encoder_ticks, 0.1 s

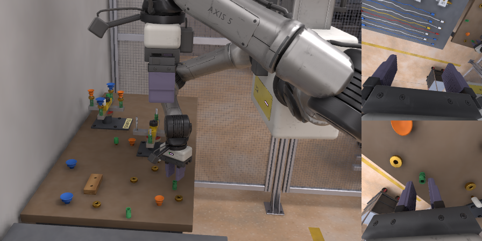R joints 65 27 -103 121 -122 81 43, 332 -58 911, 0 0 -100, 82 -58 0, 28. L joints 153 71 -122 106 116 -113 34, 380 440 1387, 0 0 -100, 0 -100 0, 94. Torso joints 442. Base. Camera 379 1058 1592, -5 -92 -40, -100 4 4
2789,2358,877,3419,664,2975,2541,28,3790,2861,662,3250,3366,765,2435,94,442,0,0,2048

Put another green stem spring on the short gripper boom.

2771,2358,867,3399,643,2958,2531,28,3791,2861,662,3250,3366,765,2435,94,442,0,0,2048
